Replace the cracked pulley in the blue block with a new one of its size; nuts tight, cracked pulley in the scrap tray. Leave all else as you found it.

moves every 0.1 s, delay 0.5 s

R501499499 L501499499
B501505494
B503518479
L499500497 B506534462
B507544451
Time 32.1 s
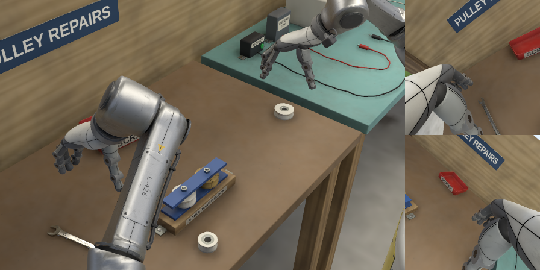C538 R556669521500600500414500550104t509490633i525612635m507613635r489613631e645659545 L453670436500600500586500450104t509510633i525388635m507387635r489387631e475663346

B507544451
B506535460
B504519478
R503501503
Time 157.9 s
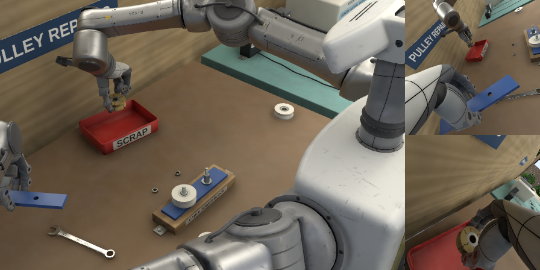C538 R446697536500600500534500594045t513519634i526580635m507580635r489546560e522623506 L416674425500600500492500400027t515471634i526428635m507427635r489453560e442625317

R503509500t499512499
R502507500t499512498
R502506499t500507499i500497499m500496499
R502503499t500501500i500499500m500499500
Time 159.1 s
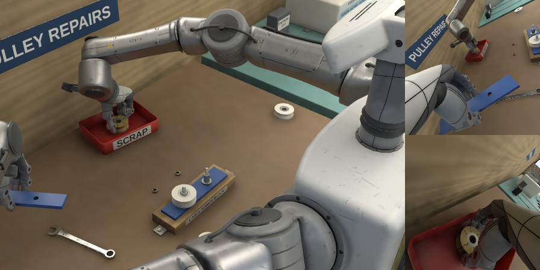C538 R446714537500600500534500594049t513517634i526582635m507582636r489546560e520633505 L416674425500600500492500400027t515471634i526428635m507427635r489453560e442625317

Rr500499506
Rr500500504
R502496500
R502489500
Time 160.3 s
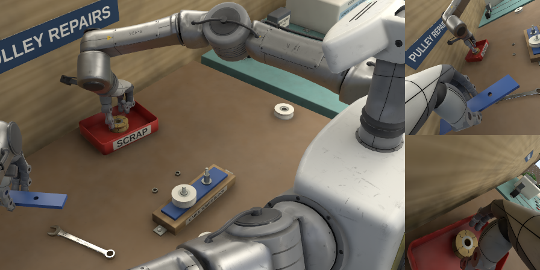C538 R446705537500600500534500594064t512511634i526591635m507591636r489543571e521626506 L416674425500600500492500400027t515471634i526428635m507427635r489453560e442625317

hold
hold
hold
R503498500
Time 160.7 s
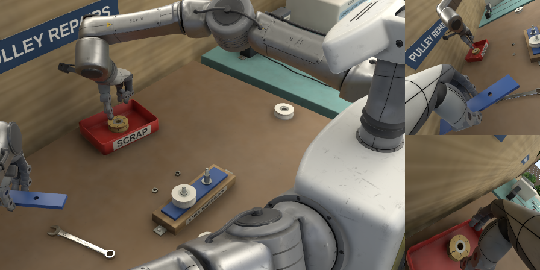C538 R446700537500600500534500594064t512511634i526591635m507591636r489543571e521624506 L416674425500600500492500400027t515471634i526428635m507427635r489453560e442625317

hold
hold
R502499500
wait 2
R502494500
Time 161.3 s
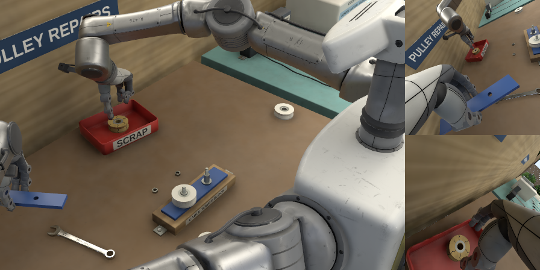C538 R446700537500600500534500594064t512511634i526591635m507591636r489543571e522624507 L416674425500600500492500400027t515471634i526428635m507427635r489453560e442625317

R503488500
R503485500
R503486500
R502491500
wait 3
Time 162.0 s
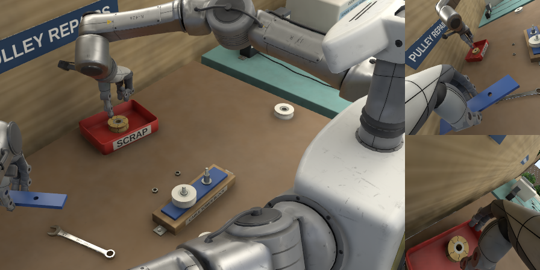C538 R447697537500600500534500594064t512511634i526591635m507591636r489543571e522621507 L416674425500600500492500400027t515471634i526428635m507427635r489453560e442625317

B493500500
B479500500
B464500500
B452500500
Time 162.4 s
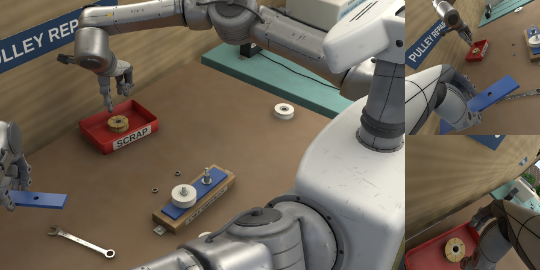C538 R447694537500600500534500594064t512511634i526591635m507591636r489543571e523620507 L416674425500600500492500400027t515471634i526428635m507427635r489453560e442625317

B446500501
B448500501
B457500500
B471500500
